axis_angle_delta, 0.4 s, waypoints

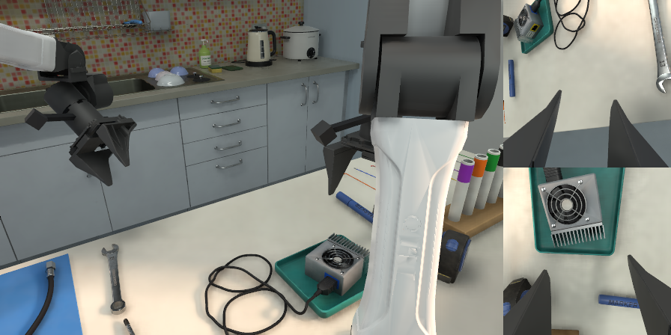R 374 -267 124, -8 8 -99, 50 87 3, 75. L 340 134 146, -15 -73 -66, -21 68 -70, 48. Camera -135 -246 412, 87 24 -43, 26 -97 -3

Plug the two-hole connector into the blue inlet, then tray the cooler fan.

done
